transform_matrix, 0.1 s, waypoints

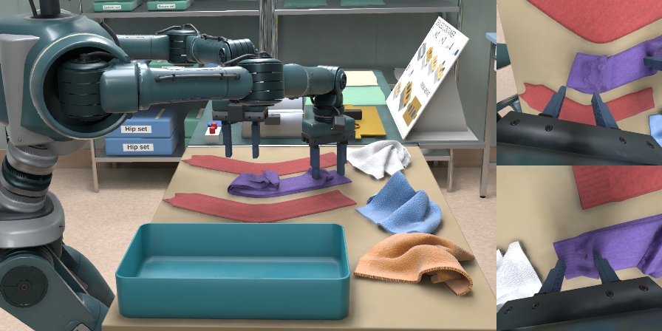R 592 -69 21, 0 0 -100, -100 -4 0, 52. L 392 -57 92, 1 0 -100, 82 -57 1, 48. Base. Camera -140 -1514 576, 33 89 -32, 93 -36 -3
right matrix: 0.035 -0.999 0.001 0.592 -0.999 -0.035 -0.005 -0.069 0.005 -0.001 -1.000 0.021; gripper: 0.052
left matrix: 0.566 0.824 0.013 0.392 0.824 -0.566 -0.004 -0.057 0.005 0.013 -1.000 0.092; gripper: 0.048
base: 0.000 0.000 0.000

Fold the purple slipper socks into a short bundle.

right matrix: 0.043 -0.999 0.000 0.591 -0.999 -0.043 -0.002 -0.069 0.002 0.000 -1.000 0.021
left matrix: 0.674 0.738 0.015 0.328 0.739 -0.674 -0.001 -0.054 0.009 0.012 -1.000 0.092
